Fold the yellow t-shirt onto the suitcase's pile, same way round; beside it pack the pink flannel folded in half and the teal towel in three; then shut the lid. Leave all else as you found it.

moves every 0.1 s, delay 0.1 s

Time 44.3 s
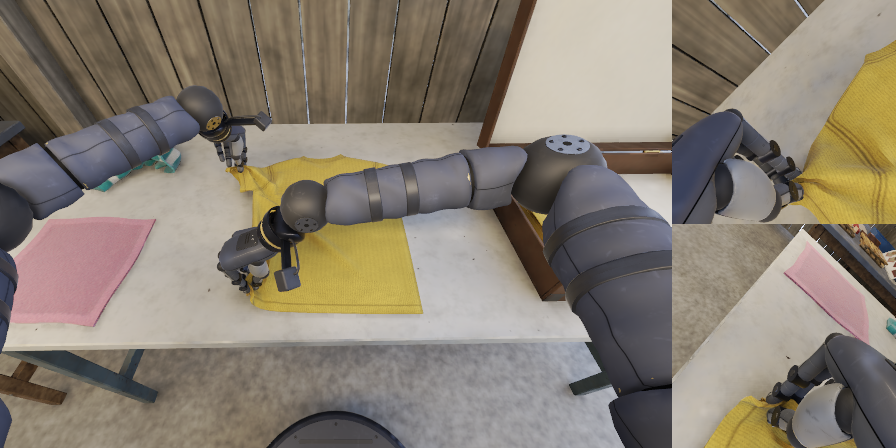C549 R459615314490599499401490497000t515538624i522550626m506548626r487547622l472549609e567555317 L440605393490599500503501400000t517463625i522449626m506450626r488453622l473451609e397558303 E500549

R508495499500500505500 L519486501499500505500
R508496498500500505500 L521487501499500505500
R510497498500500505500 L522489500500500505500e517489510
R510497498500500505500e517502496 L523491500500500505500
R511497499500500505500e517502495 L524492500500500505500
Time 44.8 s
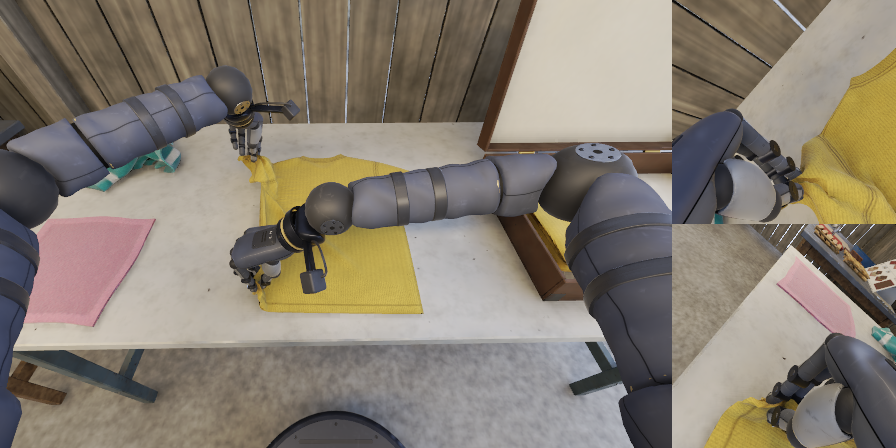C549 R464612313479598500402479497000t515538624i522550626m506548626r487547621l472549609e575557316 L452598393479598499503500400000t517463625i522449626m506450626r488453622l473451609e407552309 E500549

R511497499500500505500e517502495 L525494501500500505500
R511499498499500505500 L526498501500500505500
R511500498499499505500 L527500501500500505500
R511499498500500505500 L527499501500500505500
R512500498500500504500 L526502500500500505500
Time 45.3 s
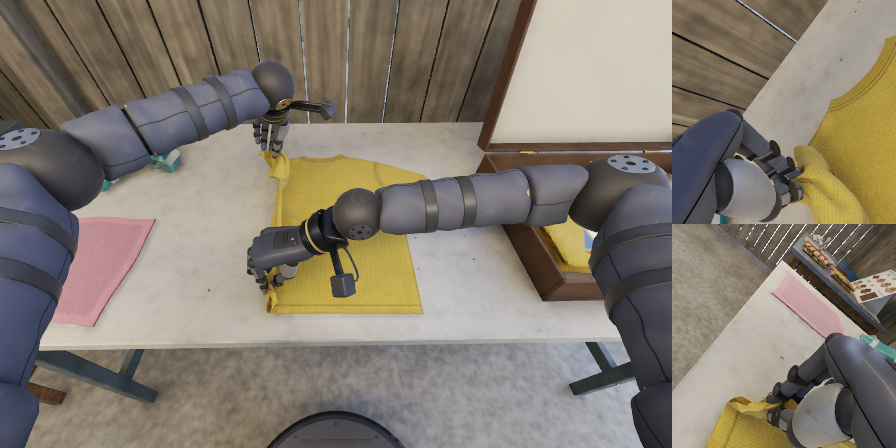C549 R470612312471596499404471497000t515538624i522550626m506548626r487547621l472549609e585559312 L465597394471596499503500400000t517463625i522449626m506450626r488453622l473451609e420550314 E500549

R511501498500500505500 L525504500500500505500
R510502498500500505500 L523507501500500505500
R510502499500500505500 L523509501500500504500
R509502499499500505500 L521510500500500504500
R508503499499500505500 L519511500500500505500
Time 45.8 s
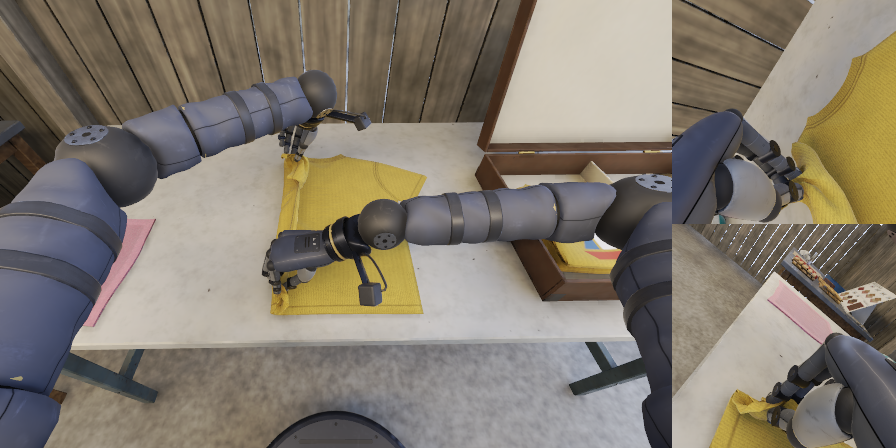C549 R475612311462593499407462497000t515538624i522550626m506548626r487547621l472549609e593564308 L477601394463593499503500400000t517463625i522449626m506450626r488453622l473451609e435552317 E500549

R507503499500500505500t506540478 L517513500500500505500
R507504499500500505500 L515514500500500505500
R506504499500500505500 L512515501500500505500
R505505499500500505500 L510516501500500505500
R503505499500500505500 L507517500500500505500
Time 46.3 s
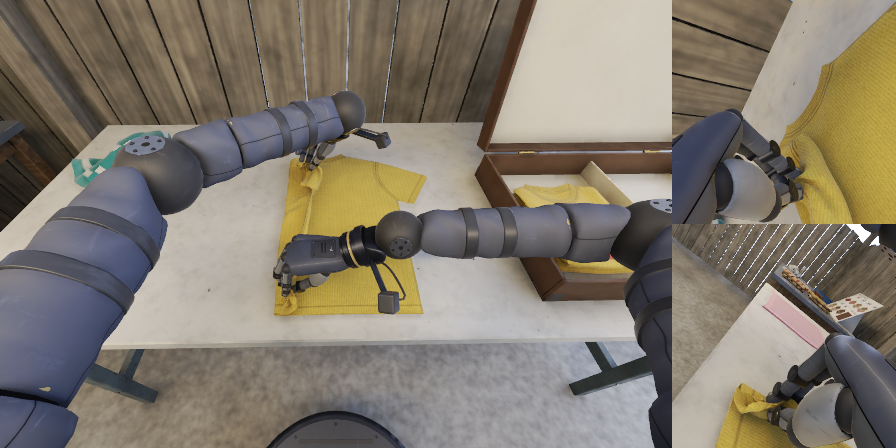C549 R478614311454589499411454497000t515538624i522550626m506548626r487547621l472549609e599570304 L485609394454589498503500400000t517463625i522449626m506450626r488453622l473451609e447556317 E500549

R502504499500500504500 L505516500501500505500
R501503499500500503500 L502511500
hold
L499499500500500500500
hold
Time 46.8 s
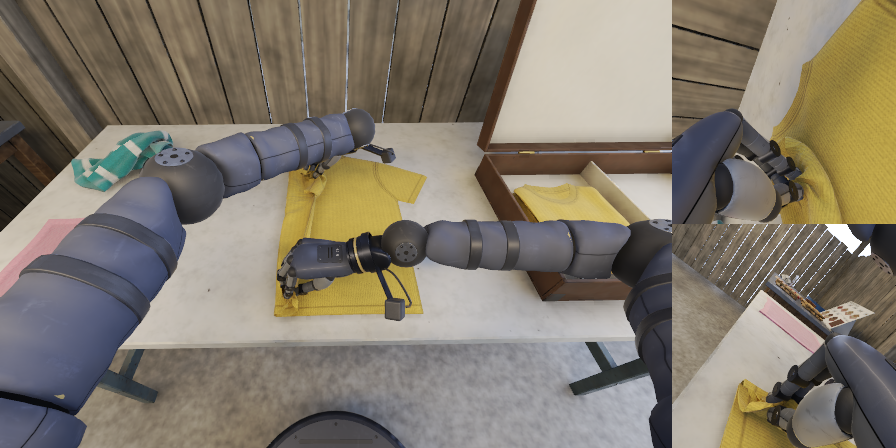C549 R479615311450586499414450497000t515538624i522550626m506548626r487547621l472549609e601574301 L486613394450587499503501400000t517463625i522449626m506450626r488453622l473451609e451559317 E500549

hold
R500500500500499496500e496487507 L502500500t504456476
R499499500500499493500t504530485i497484492m499494495r500505501l499504501 L502499500t503467483i497517492m499507495r499494501l498495501
R499499500500500492500t501507496i499502498m499508498r499515501l498513501 L502499500t500492496i499495500m498489500r499482502l497484502e503504500
R500500499500500492500t500488500i499516500m499522501r500518501l499519501 L502499500t499514499i500481500m499476501r499473501l500477501e502507499
R502499500500500493500t500484501i499518500m500518500r500518500l500516500 L503500500t498520500i499478499m500481500r500482499l501478499
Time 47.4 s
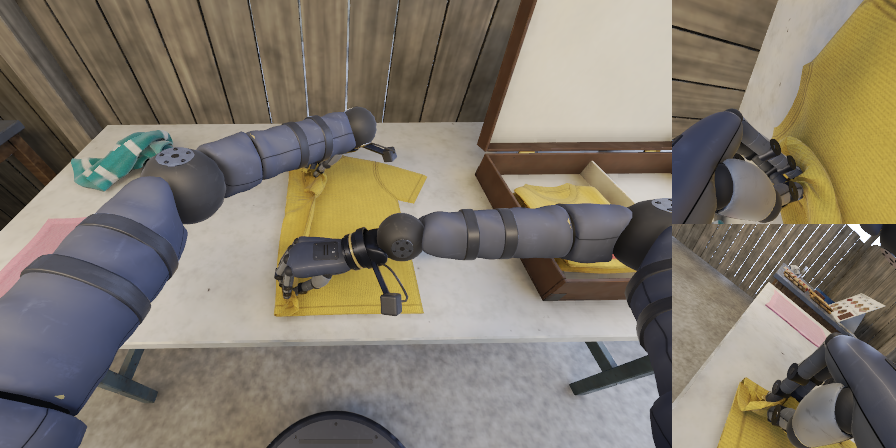C549 R479615311458591498409458497000t515540623i522554626m504553625r487556622l471557610e598565306 L487612394450587499503501400002t516461624i522445626m504443626r487442623l470441610e452560316 E500549

R502499500500500493500t500481502i498517499m500514500r501511499l501509499 L503499500t499523500i498480498m500485498r501492498
R502500500501500492500t500491501i499507500m500504499l501505499 L503499500t499511500i499491499m500495498r501495498
R502500500501500492500t500498500i500501500l501503499 L503499500t500502500i499498500m500498499
R503500500500500492500 L502499500
R504500500500500492500e495487504 L503499500r500499500
